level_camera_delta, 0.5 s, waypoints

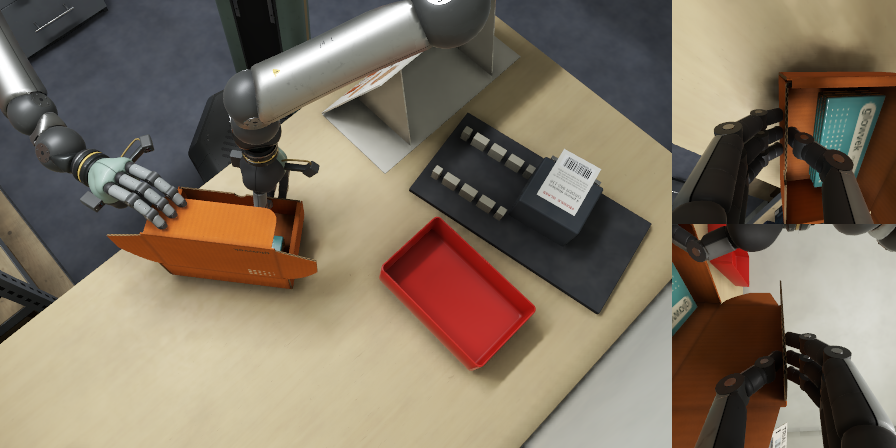R -266 802 320, 85 -7 -52, 1 -99 15, 0, tips 0 -8 144, 23 8 147, 0 7 146, -23 6 146. L -132 953 409, -2 99 -14, -20 -14 -97, 0, tips 0 9 144, 23 -9 146, 0 -7 147, -23 -6 146. Base. Camera 1838, 0 94 35, 100 1 0

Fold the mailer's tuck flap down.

R499518494458500506501t500519490i500485493m500487494r500494498 L499500500500500500500t500484492i500509496m500509496r500504498 B500500500
